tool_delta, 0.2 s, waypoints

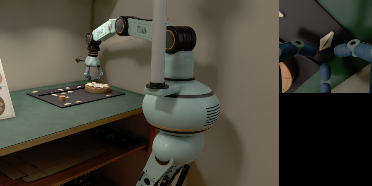R -257 477 2041, -2 100 4, 46 -3 89, 29, tips 0 -23 133, 20 12 133, -20 11 132. Base. Camera 518, 2 25 97, 100 -9 0

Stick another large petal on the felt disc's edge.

R504501506500501512501t500500500i500500500m500500500 B500500500
